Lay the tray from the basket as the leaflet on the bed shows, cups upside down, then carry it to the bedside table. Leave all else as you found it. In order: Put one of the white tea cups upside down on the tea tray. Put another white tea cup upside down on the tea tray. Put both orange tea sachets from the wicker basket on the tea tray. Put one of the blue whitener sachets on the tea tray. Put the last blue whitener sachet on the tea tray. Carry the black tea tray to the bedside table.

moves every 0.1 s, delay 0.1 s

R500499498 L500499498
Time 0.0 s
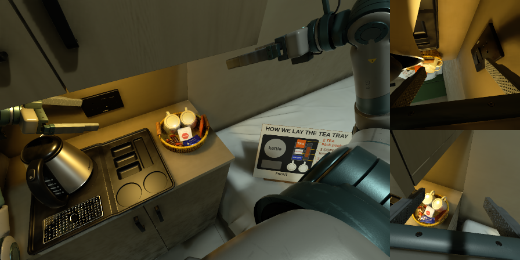C547 R535560376438554557571508570128e625593330 L411604364558557558434491575128e391617260 E465548

B495500500
B482499499
B466497498
B454496497
B450495497
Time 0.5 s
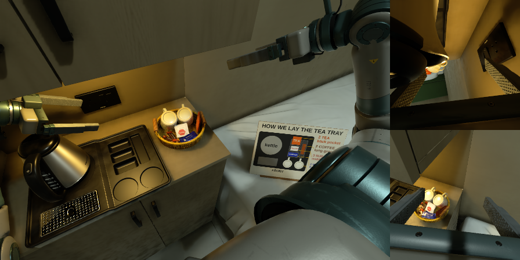C548 R536560375438554557571508570128e626593328 L412604363558557558435491575128e392617259 E465548

R501498497 L501498498 B454496497
B466497498
B483499498
B491496492
B484488480
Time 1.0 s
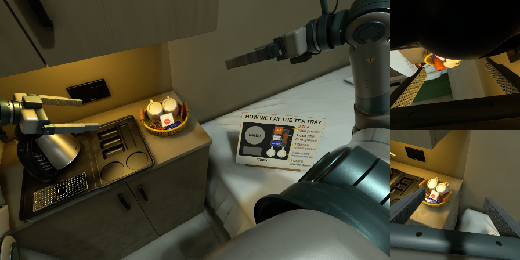C547 R534560377438554557571508570128e623593332 L410604365558557558434490575128e390617262 E465548

B472480468
B465477463
B469480467
B482489481
hold
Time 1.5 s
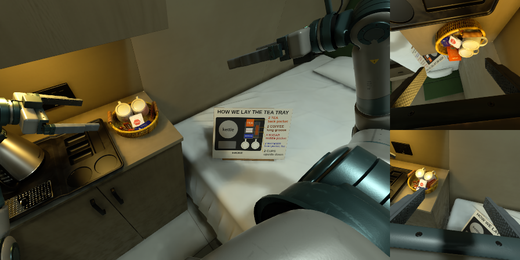C547 R534560376437553557571509570128e620593331 L410603365557558558435490575128e387617261 E465548

hold
hold
hold
hold
hold
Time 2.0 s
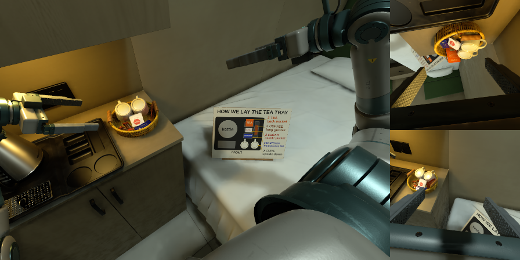C547 R535560376438554557571508570128e626593330 L412604364558557558435491575128e392617260 E465548

hold
hold
hold
hold
hold
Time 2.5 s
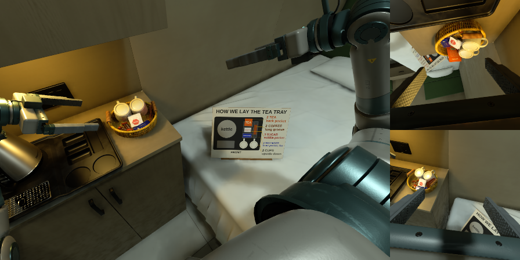C547 R535560376438554557571508570128e625593330 L411604364558557558434491575128e391617260 E465548

hold
hold
E504500
E524500
E555499
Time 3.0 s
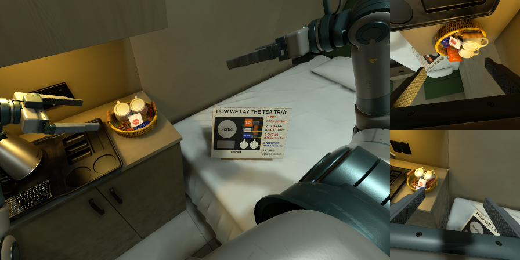C547 R536560376439554558572508569128e626593329 L412604365559557557435491576128e391617261 E465548

E586499
E605498
E604498
E583499
hold
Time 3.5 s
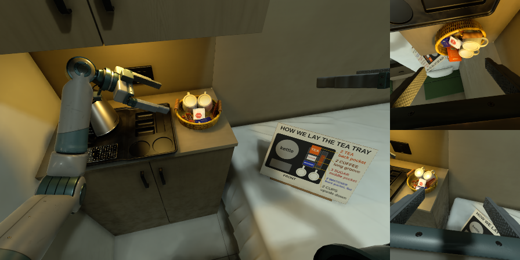C547 R596560347470554578595508531128e656593265 L479604390578557526474491596128e415617306 E491547

hold
hold
hold
hold
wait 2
R496505504499501500460 L498496493504502498460
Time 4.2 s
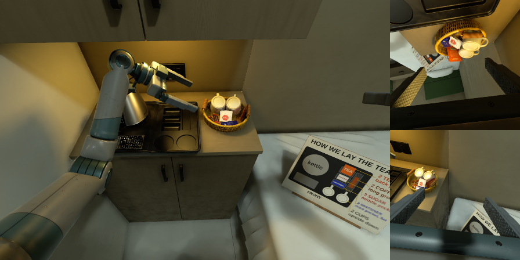C547 R609560334480554582598508519128e659593246 L499604392580557517486491599128e425617316 E498547

R493512511498501500460 L498494486507504496460
R489521519497502499460 L497490478512507494460
R486527525496502499500 L496487472516509492460
R484533530495503499500 L496485468519510491460
R483537533494504499500 L496485464520511490477
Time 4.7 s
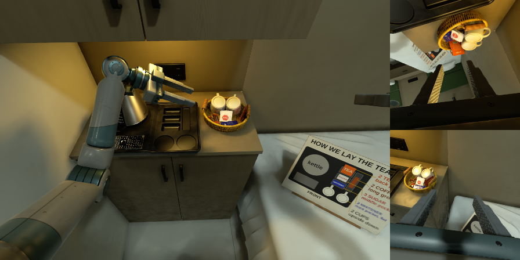C547 R605569342482558579598508516080e660590247 L498601384586548518494476597040e423623310 E498547

R482539535494504499500 L496484463520511490500
R482539535494504499500e512457513 L496485463520511490500
R484533530495503499500e512450512 L496487469517510492500
R487526523496503499500e512450509 L497489475513508493500
R490520518e508453509 L497491480510506495500
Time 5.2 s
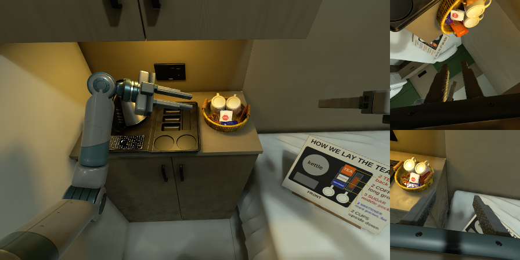C547 R599583355487565575599508511080e664573251 L497596371593533516502452588028e420631300 E498547

R492517515498502500500e504468512 L498493482509506495500
R492518516497502500500e497501522 L498492481510506495500
R489524521496503500500 L497490476513508494500
R484531528495503500500 L496489470516509492500
R478535533494503499500 L495489464519510491500
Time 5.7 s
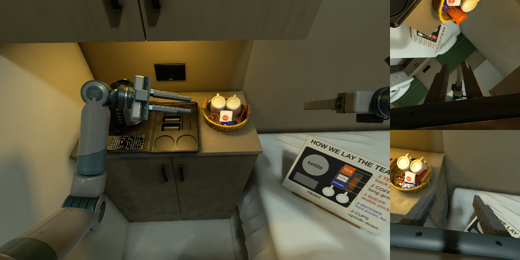C547 R596592362489568573599508507080e664570257 L497593364596525512505441580028e420635297 E498547

R473535535493504498500 L495492461520511490500
R468533534493504498500 L494495458520512490500e506519474
R465531533493505498500 L494498455520512490500
R462528532492505499500 L494502454520512490500
R459526531492505499500 L494506452521512490500
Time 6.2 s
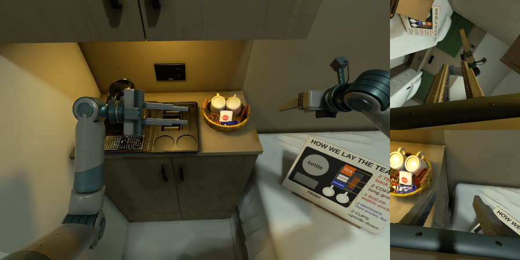C547 R585606376494575566600507501080e649592281 L495591348599510503507420560028e421641286 E498547

R456522529492505499500 L493510451521512490500
R453519527492505498500e448514555 L493514449521512490500e509519463
R450515524492506498500e454497554 L493518448520512490500e511519461
R448512522492506498500e459483553 L493522447520512490500e512518460
R447509521492506499500e462474551 L492526445521512490500
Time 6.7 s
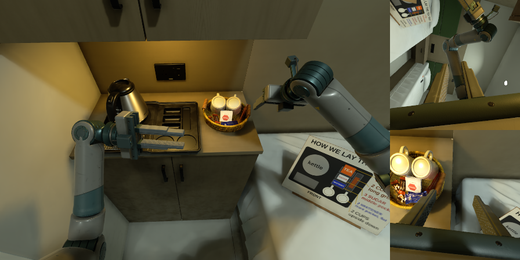C547 R568615388500582557600505493080e630600303 L493596329599498488502406534028e424649272 E498547

R447508519492505499500e462469549 L492529444521512490500e496513456
R447507519492505499500e458471545 L492530443521512490500e488510456
R448506518492505499500e456471542 L492531444520512490500e477505458
R452506516493504499500e457476536 L492530446520512491500e475503462
R457505514494504499500e459482529 L492528450518511491500e473500467
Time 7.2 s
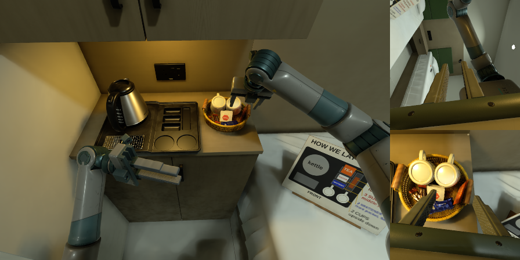C547 R545619397506589546599501484080e610587325 L490609305595490469491400504028e421655250 E498547

R466504511495503500500e465489522 L494523459515509493500e474498475
R475502508497502500500e474490516 L495517469511507495500e481498482
R485501504498501500500e485492509 L498510481507504497500e489498491
L499505490e496499497
hold
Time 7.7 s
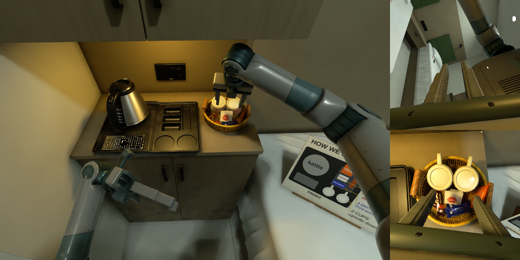C547 R535620400508591542598500481080e601583331 L489616294591489460483402490028e415654243 E498547

hold
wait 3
R500498499
R500498498 L500498498
hold
R500498498
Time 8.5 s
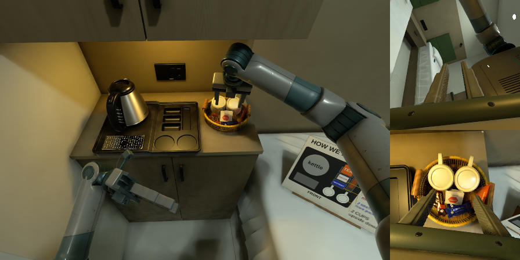C547 R535620400508591541598500481080e601582332 L488616293591489459483402490028e414654242 E498547

hold
hold
R499498501501496499503
R498498502501491497500
R497497504501485495500
R496497505501480494500
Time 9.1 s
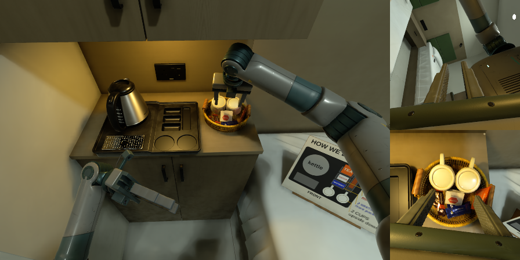C547 R535619401507590543599497489083e601581332 L488616293591489459483402490028e414654242 E498547

R495497506502477494500
R495497506502476493500
R495497506502475493500
R494496506502475493500
R494496506502475493500
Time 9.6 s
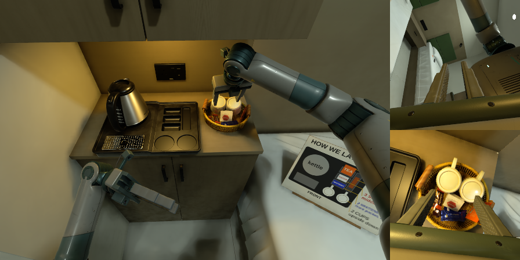C547 R533619403502589546598489518083e603579332 L488616293591489459483402490028e414654242 E498547

R494496506502475493500
R494497506502475493500
R494497506502474492500
R494497506502474492500
R494496506502475493500
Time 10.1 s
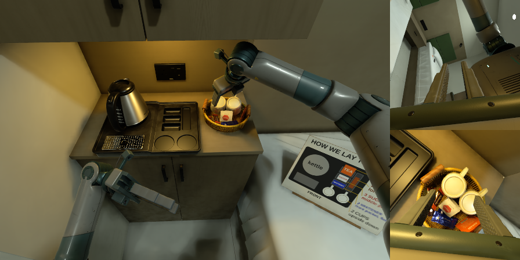C547 R530618406494588547584478550083e605576331 L488616293591489459483402490028e414654242 E498547

R495497505502476493500
R495497504502478494500
R496497504502481495500
R497497503501485496500
hold
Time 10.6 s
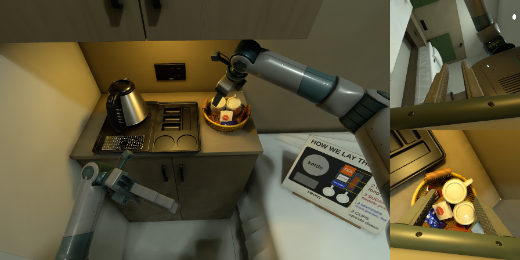C547 R528617408487588547561470574083e607572331 L488616293591489459483402490028e414654242 E498547

hold
hold
hold
hold
R498507502
R497516506500501500500
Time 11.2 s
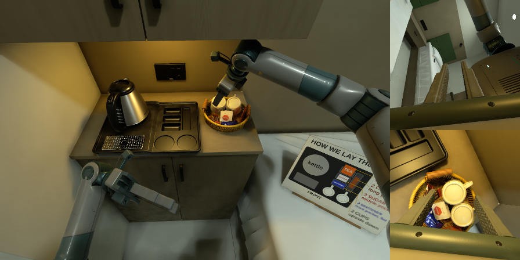C547 R528617409486588546558469576083e607572332 L488616293591489459483402490028e414654242 E498547

R497524510500502500500
R497527512
R498526511
R499524509500501500500
R499520508
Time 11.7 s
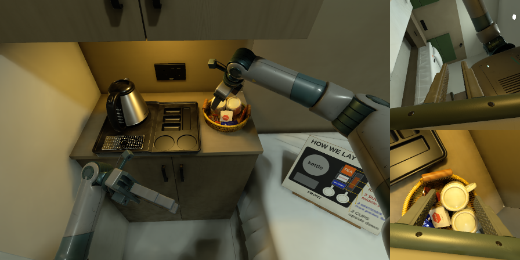C547 R527628413487588546559469575083e604577332 L488616293591489460483402490028e414654242 E498547

R500517507
R500512504
hold
hold
R500499499501500500480
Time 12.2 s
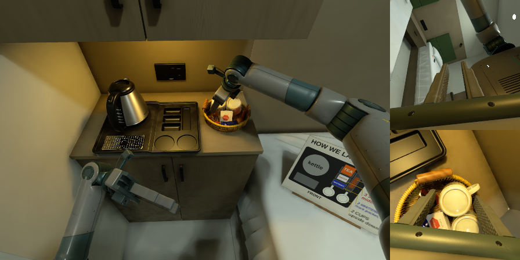C547 R527632415488588546559469574083e602579332 L488616293591489459483402490028e414654242 E498547

hold
hold
hold
R500497499
R500491495
R500482491
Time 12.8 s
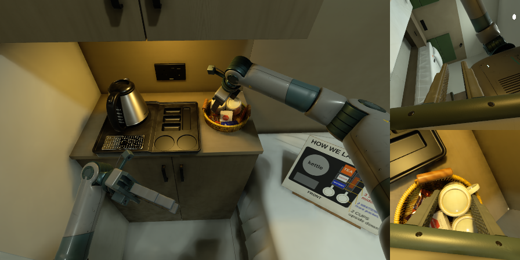C547 R527632415488588547559469574066e602579332 L488616293591489459483402490028e414654242 E498547

R500473483
R501468478
R501470476
R501475480
R500484486
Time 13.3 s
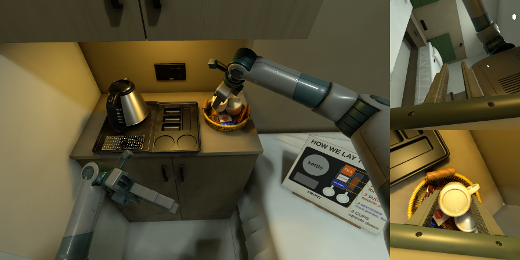C547 R527622408487587547559469574066e606575331 L488616293591489459483402490028e414654242 E498547

hold
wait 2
R500498499
hold
R499498492498500500500
R497499480494499500500
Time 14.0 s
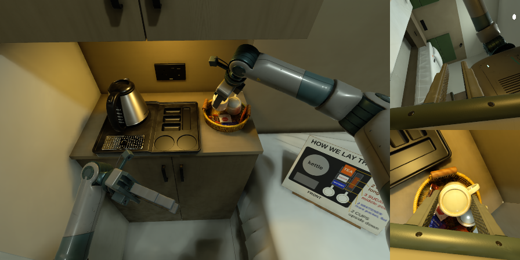C547 R527620406488588547559469574066e607574331 L488616293591489459483402490028e414654242 E498547

R493500466490499500500
R490500456487498499500
R483501454487498499500
R476501457488498499500
R466502462489498499500
